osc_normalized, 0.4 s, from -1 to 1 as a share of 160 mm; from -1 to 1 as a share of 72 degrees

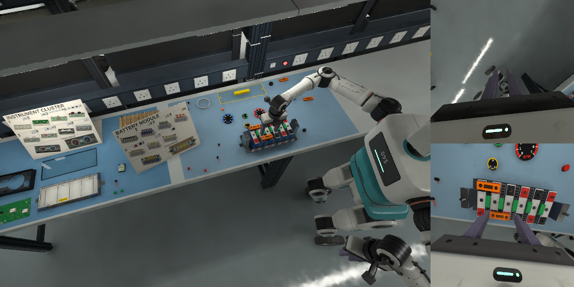R 520 -301 895, 0 -1 -100, -96 -27 0, 73. L 334 342 1064, 0 0 -100, 88 -48 0, 22. Base. Camera 791 388 2004, 3 -48 -87, -100 0 -3

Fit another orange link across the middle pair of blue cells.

[-0.177, -0.482, 0.000, -0.028, -0.009, 0.007, -0.19, 0.000, 0.000, 0.000, 0.000, 0.000, 0.000, 0.65, 0.000, 0.000, 0.000]
